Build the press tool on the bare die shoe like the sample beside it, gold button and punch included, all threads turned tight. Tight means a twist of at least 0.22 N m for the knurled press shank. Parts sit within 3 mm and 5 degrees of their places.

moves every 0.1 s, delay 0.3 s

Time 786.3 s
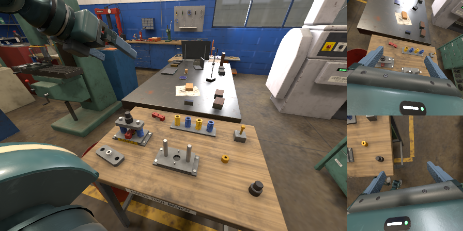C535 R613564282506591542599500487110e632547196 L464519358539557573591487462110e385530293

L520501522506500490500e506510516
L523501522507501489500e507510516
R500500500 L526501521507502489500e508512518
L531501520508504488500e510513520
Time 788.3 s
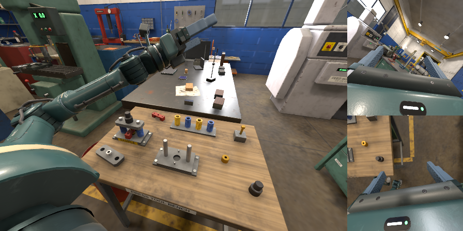C535 R613564282506591542599500487110e632547196 L529505357589460522503458409110e413557328

L533545455505524516500e526512510
L531551458504521520500e526512509
L528557463504518523500e526511508
L525562468504515526500e526510507
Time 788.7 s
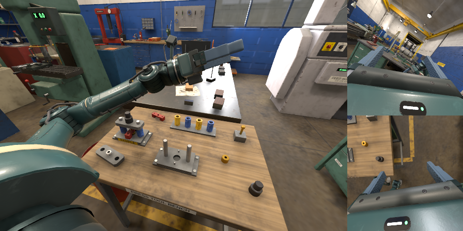C535 R613564282506591542599500487110e632547196 L544519337595473485475462411110e424563333

L521565474504511528500e526509506
L518566481504507529500e526509505
L515566488504502529500e525508504
L511563495505499529500e525507503
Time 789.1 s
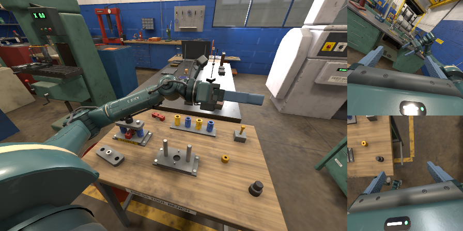C535 R613564282506591542599500487110e632547196 L555544323592508463470456416110e435567336

L508560501506495529500e525507502
L506555507507492527500e525506501
L504549511508489525500e524505501
L502543515508487523500e523505500
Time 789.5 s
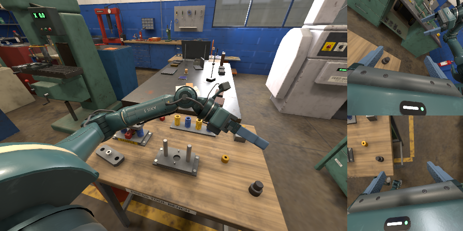C535 R613564282506591542599500487110e632547196 L560571320581547464490452413110e445571337

L500537517508485521500e522505499
L499531518509484518500e519503499
L498525518509483515500e519503498
L498519518509483513500e518503498
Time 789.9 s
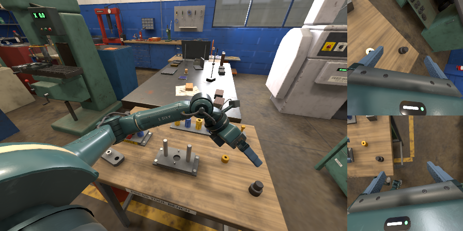C535 R613564282506591542599500487110e632547196 L561590326564575484520463409110e455573337

L497516518509483511500e517503498
L497511517508484509500e515503498
L497508515507486507500e514503497
L498505513507487505500e512501498
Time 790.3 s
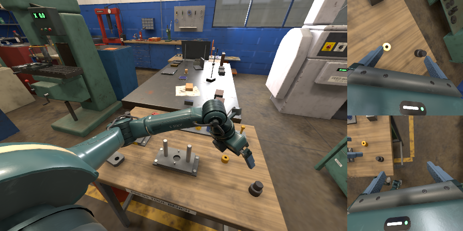C535 R613564282506591542599500487110e632547196 L560598332550586505545479413110e461575337

L498504511507488504500e510501498
L498502509506490503500e508501498
L498501507504492502500e506501498
L498500505503494501500e505501499
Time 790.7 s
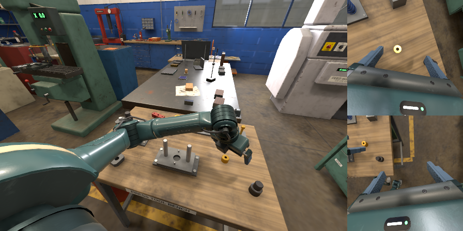C535 R613564282506591542599500487110e632547196 L559601339538589526565494424110e467575336

L499500503502496501500
L500500502
L500500501
hold
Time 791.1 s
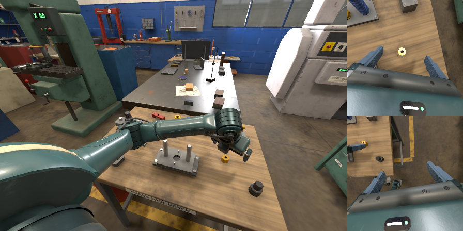C535 R613564282506591542599500487110e632547196 L558602341533588533572499430110e469576335

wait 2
L500501501501500500460
L501502502501500500460
L501504503500500500460
L501507503500500500460
L501511503500500500460
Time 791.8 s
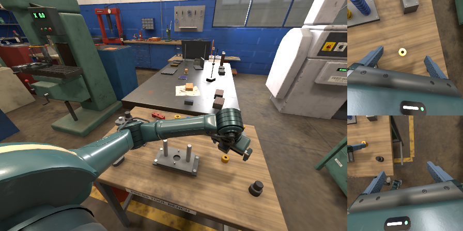C535 R613564282506591542599500487110e632547196 L558602342533588534572500431109e469576335

L502513503
L502515503
L501517503
L500517502
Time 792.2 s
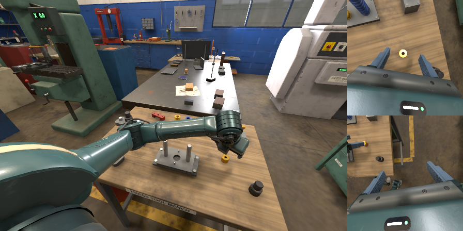C535 R613564282506591542599500487110e632547196 L558605343533588534572500431068e469577334

L500516501
L501514500
L501512500
L500508500
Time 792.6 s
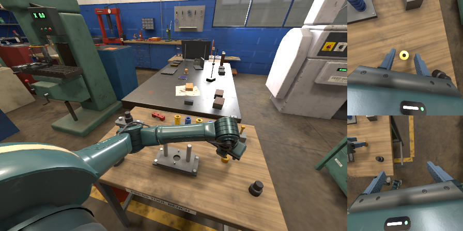C535 R613564282506591542599500487110e632547196 L559612344533588534572500431050e468580333

L500506500
L500505500
L500504500
hold
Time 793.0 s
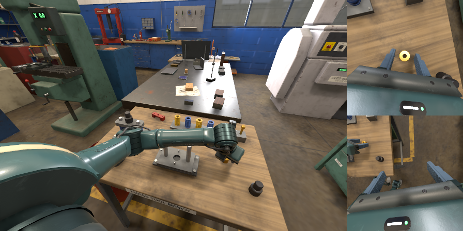C535 R613564282506591542599500487110e632547196 L559617344533588534572500431050e467581332

hold
L500500500500500500469
hold
hold
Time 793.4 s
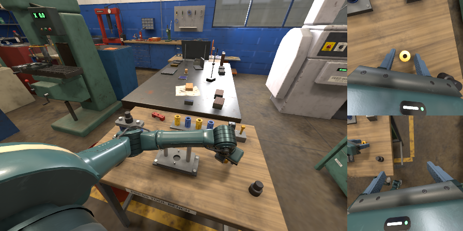C535 R613564282506591542599500487110e632547196 L559618344533588534572500431050e467582332

hold
hold
hold
hold
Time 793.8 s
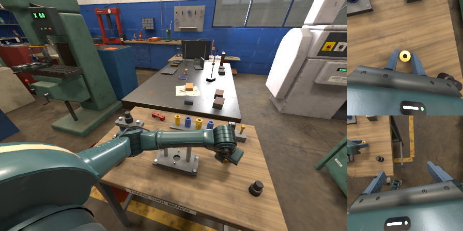C535 R613564282506591542599500487110e632547196 L559618344533588534572500431030e467582332

hold
L500495500
L499489500
L495480500
L489473500500498500500
L480465500500496500500
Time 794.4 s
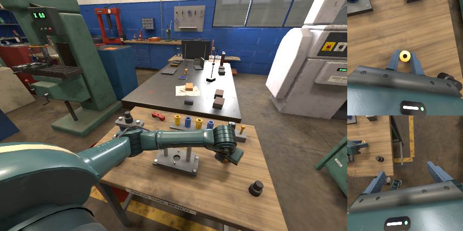C535 R613564282506591542599500487110e632547196 L559617344533588534572500431029e467581332

L472460500500494500500
L466458500500493500500
L462459500500492501500e479480510
L461460500500491501500e475466514
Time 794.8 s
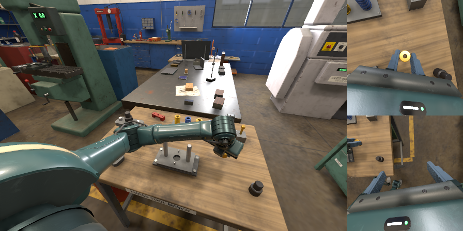C535 R613564282506591542599500487110e632547196 L553605344532588535574500433029e463576336

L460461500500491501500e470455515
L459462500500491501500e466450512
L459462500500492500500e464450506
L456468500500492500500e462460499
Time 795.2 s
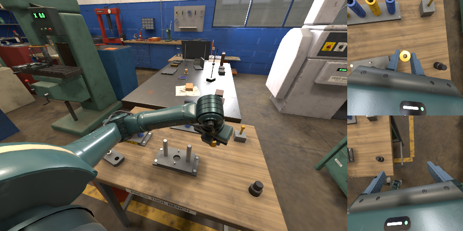C535 R613564282506591542599500487110e632547196 L539590344528588538581500441029e456569339

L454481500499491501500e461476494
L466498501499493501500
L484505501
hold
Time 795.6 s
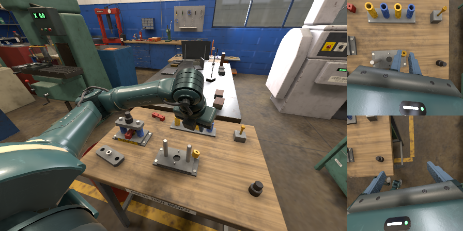C535 R613565282506591542599500487110e632547196 L520574344523588542588500452019e437548341

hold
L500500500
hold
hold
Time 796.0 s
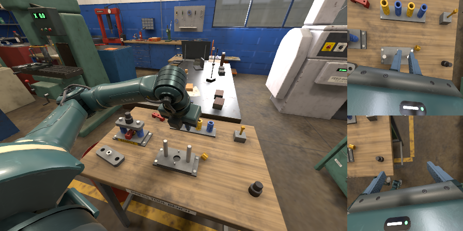C535 R613565282506591542599500487110e632547196 L513574344520588543590501456019e433549340

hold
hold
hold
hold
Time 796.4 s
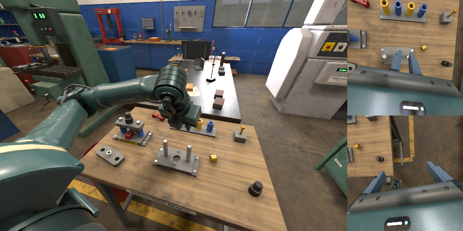C535 R613565282506591542599500487110e632547196 L513574344520588543590501456019e433549340

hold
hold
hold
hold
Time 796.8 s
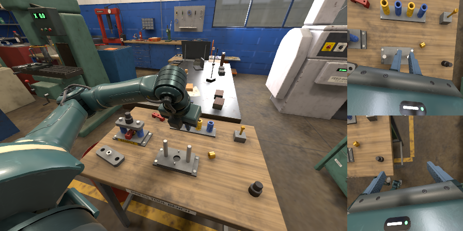C535 R613565282506591542599500487110e632547196 L513574344520588543590501456019e434549340

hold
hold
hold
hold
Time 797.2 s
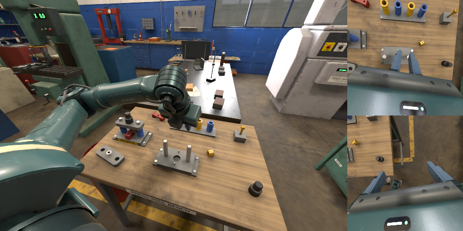C535 R613565282506591542599500487110e632547196 L513574344520588543590501456019e434549340

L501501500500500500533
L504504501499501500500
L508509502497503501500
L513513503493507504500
